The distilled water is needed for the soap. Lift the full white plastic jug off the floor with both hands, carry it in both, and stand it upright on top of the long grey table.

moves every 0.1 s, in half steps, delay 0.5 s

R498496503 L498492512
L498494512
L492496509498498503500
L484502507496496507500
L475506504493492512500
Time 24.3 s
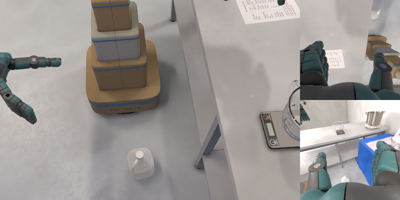C562 R416686364593527474472505404156t500404681i543593684m514593684r486593684l457593684e357672465 L592682459499600501400499491156t500597680i543407683m514407683r486407683l457407683e596592539

L463510500492488518500
L456512493490486522500
L447514488489482528500
L438514483486478533500
L430512477486476538500
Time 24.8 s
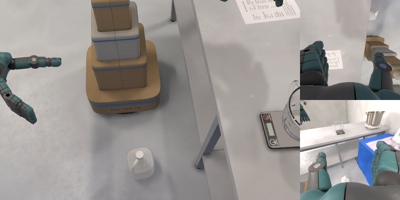C562 R416686364593527474472505404156t500404681i543593684m514593684r486593684l457593684e357672465 L589683458494600499401494488156t500597680i543407683m514407683r486407683l457407683e596593539

L424506471487472543500
L421500465487468548500
L420494462487464552500
L422484456488462558500
L425476450491460561500
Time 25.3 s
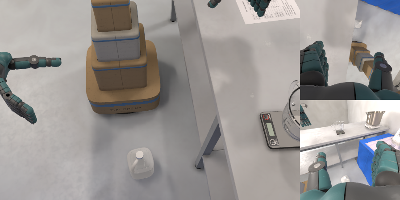C562 R416686364593527474472505404156t500404681i543593684m514593684r486593684l457593684e357672465 L571689450465592483413461471156t500597680i543407683m514407683r486407683l457407683e599605542

L431468447492458567500
L441460446495456570500
L453456446498456572500
L466454446501456576500
L479456447503456580500
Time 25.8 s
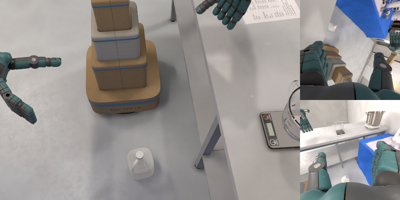C562 R416686364593527474472505404156t500404681i543593684m514593684r486593684l457593684e357672465 L552686438437566460452426453156t500597680i543407683m514407683r486407683l457407683e599627547

L495460449508458583500
L504466452511460587500
L514476455514462586500
L521488459515466587500
L528500463514468588500
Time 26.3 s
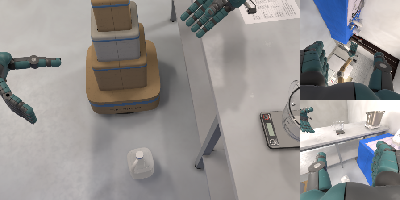C562 R416686364593527474472505404156t500404681i543593684m514593684r486593684l457593684e357672465 L541675421430518431530420449156t500597680i543407683m514407683r486407683l457407683e591654550

L531516465516468589500
L531532465521472590500
L527548465523474589500
L521564463526476588500
L508576465527480586500
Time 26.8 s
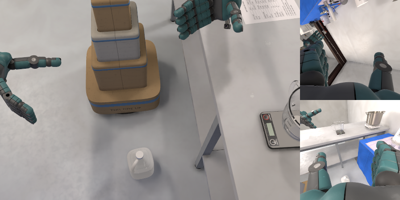C562 R416686364593527474472505404156t500404681i543593684m514593684r486593684l457593684e357672465 L548670407463479410593489465156t500597680i543407683m514407683r486407683l457407683e573679551

L492588466528484585500
L474592469530488581500
L456592473532492578500
L436586475530498572500
L419574477529502567500
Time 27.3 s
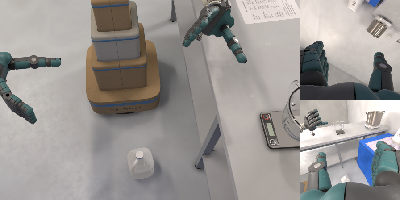C562 R416686364593527474472505404156t500404681i543593684m514593684r486593684l457593684e357672465 L553688396500486401572569491156t500597680i543407683m514407683r486407683l457407683e550696546

L409562483526506560500
L407552486525510553500
L409540490522512547500
L417526492517510539500
L430518497514510533500
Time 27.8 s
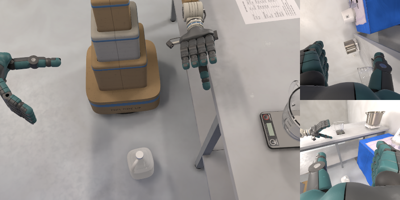C562 R416686364593527474472505404156t500404681i543593684m514593684r486593684l457593684e357672465 L540711388505514401516598514156t500597680i543407683m514407683r486407683l457407683e530704537

L444510501511510525500
L462504502507508516500
L481500501504504509500
hold
hold
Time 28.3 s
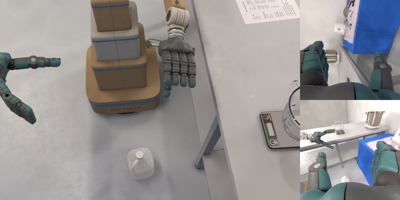C562 R416686364593527474472505404156t500404681i543593684m514593684r486593684l457593684e357672465 L515722385488529405477592532156t500597680i543407683m514407683r486407683l457407683e517705531

hold
hold
hold
L502494504
L504494505
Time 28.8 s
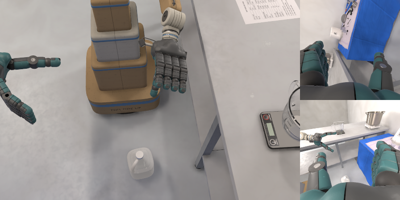C562 R416686364593527474472505404156t500404681i543593684m514593684r486593684l457593684e357672465 L510723384482532407470588536156t500597680i543407683m514407683r486407683l457407683e515705530

hold
hold
hold
Lt500501500i500499500m500499500r500499500l500499500
Lt500507496i500493496m500493496r500493496l500493496
Lt500516490i500483491m500483491r500483491l500483491
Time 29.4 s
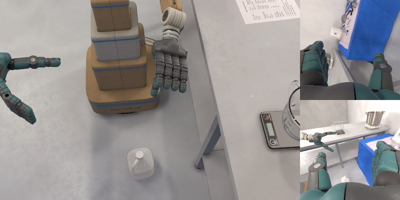C562 R416686364593527474472505404156t500404681i543593684m514593684r486593684l457593684e357672465 L510722385482532407471589536156t500597680i543407683m514407683r486407683l457407683e515705530

Lt500519486i500479487m500479487r500479487l500479487
Lt500521483
Lt500515488i500487490m500487490r500487490l500487490
Lt500511491
Lt500506495i500495496m500495496r500495496l500495496
hold
R507500504t500504500i500496500m500496500r500496500l500496500 L497500501502502501500t500492507i500505503m500505503r500505503l500505503
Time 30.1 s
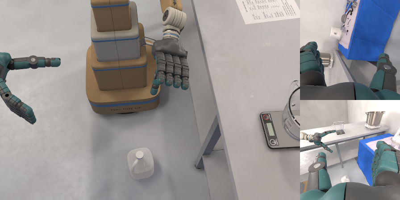C562 R416686364593527474472505404156t500404681i543593684m514593684r486593684l457593684e357672465 L510722385482532407471589536156t500613669i543387672m514387672r486387672l457387672e515705530

R516508504502500505500t500509500i500490500m500490500r500490500l500490500 L491508495504504505500t500489509i500511507m500511507r500511507l500511507
R528520504506500510500t500511500i500489500m500489500r500489500l500489500 L485518487508508507500t500489509i500513508m500513508r500513508l500513508
R541530505508500514500t500510499i500489499m500489499r500489499l500489499 L478528478513512510500t500487509i500511507m500511507r500511507l500511507
R553540504508502518500t500509499i500489500m500489500r500489500l500489500 L473534475520514514500t500493505i500507505m500507505r500507505l500507505
R559546506511504522500t500510499i500489500m500489500r500489500l500489500 L465540476525518517500t500494505i500505504m500505504r500505504l500505504
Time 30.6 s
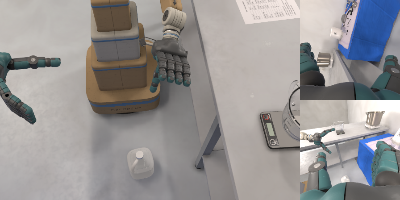C562 R416686364593527474472505404156t500405681i543592684m514592684r486592684l457592684e357672465 L510723385482532407471588537156t500622662i543380667m514380667r486380667l457380667e515705530

R561550509511504525500t500510499i500488500m500488500r500488500l500488500 L462540478526520519500t500495503i500505503m500505503r500505503l500505503
R560548508510506524500t500511500i500489500m500489500r500489500l500489500 L464538482526520519500t500497501i500502501m500502501r500502501l500502501
R558546507508508523500t500511500i500489500m500489500r500489500l500489500 L466532488527518517500t500496502i500503502m500503502r500503502l500503502
R555544508508510523500t500511500i500489500m500489500r500489500l500489500 L467526493527518517500
R552542509508512523500t500511500i500489500m500489500r500489500l500489500 L470522497528518520500
